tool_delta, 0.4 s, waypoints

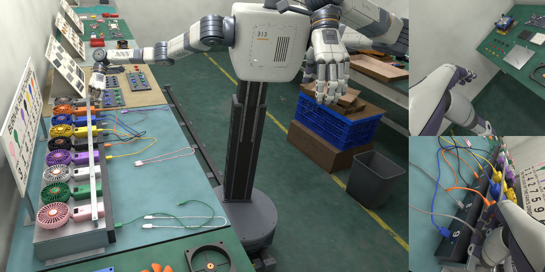R -490 697 1355, -31 94 -16, 32 -5 -95, 1, tips 19 36 106, 19 59 108, 7 45 63, -10 43 56, -22 42 51. L 279 293 691, 0 100 0, -4 0 100, 96, tips 15 12 123, 21 -106 124, 4 -106 125, -13 -107 122, -28 -104 102. Base. Camera 791, 3 54 84, 100 -5 0

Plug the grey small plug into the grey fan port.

R499500500500500500499t500509495i502489494m500500500r500500500l500500500 L502500500500500500500 B500500500
